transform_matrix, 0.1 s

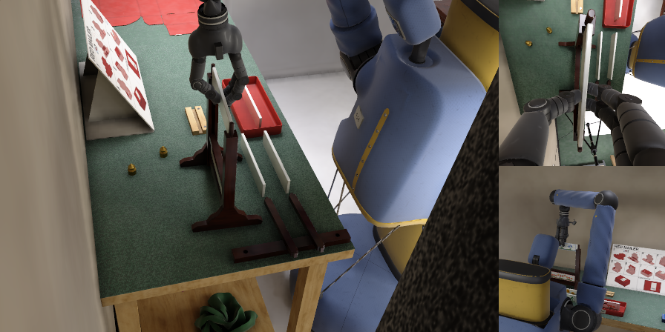R 608 116 310, -11 0 -99, -99 2 11, 2, tips 0 -10 176, 15 14 178, -15 14 178. Base. Camera 830 1099 1010, -22 -71 -67, -97 24 6
matrix: -0.023 -0.994 -0.106 0.608 -1.000 0.023 0.000 0.116 0.003 0.106 -0.994 0.310; gripper: 0.002; thumb: 0.000 -0.010 0.176; index: 0.015 0.014 0.178; middle: -0.015 0.014 0.178
base: 0.000 0.000 0.000

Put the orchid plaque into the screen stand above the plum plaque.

matrix: -0.023 -0.994 -0.105 0.607 -1.000 0.023 0.000 0.116 0.002 0.105 -0.994 0.305; gripper: 0.000; thumb: 0.000 0.014 0.162; index: 0.015 -0.006 0.168; middle: -0.015 -0.007 0.168
